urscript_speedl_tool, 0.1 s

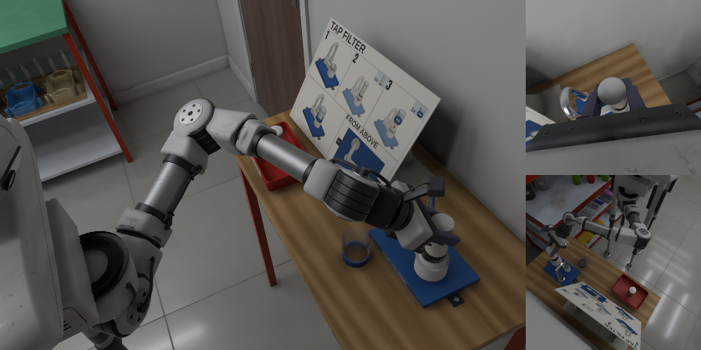R 227 667 460, 74 66 12, 17 0 -99, 38. Camera 840, -10 72 68, 99 14 0

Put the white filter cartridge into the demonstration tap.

speedl(in_tool([-0.058, -0.007, 0.045, 0.00, 0.00, 0.00]), a=5)
rq_move(190)
